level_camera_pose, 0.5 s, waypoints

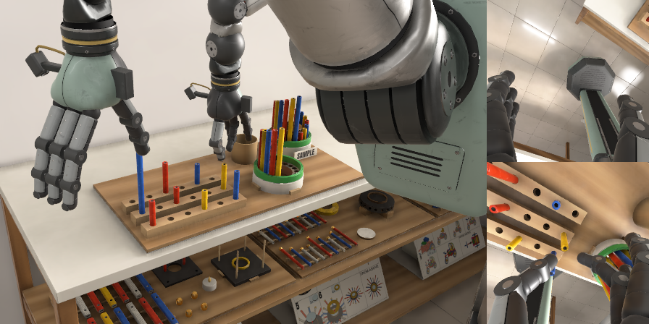R -15 501 1027, 3 100 6, 38 -7 92, 25, tips 0 -23 145, 23 78 145, 0 20 146, -23 78 145. L -161 310 571, 0 100 0, 51 0 86, 126, tips 0 76 145, 23 -74 147, 0 -74 147, -23 -74 147. Base. Camera 633, 2 46 89, 100 -5 0
R496625507503600506538493592025t500500500i500500500m500500500r500500500 L460577393500600500551500586126t500500500i500500500m500500500r500500500 B500500500

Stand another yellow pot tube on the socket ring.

R495635506503600506538493592025
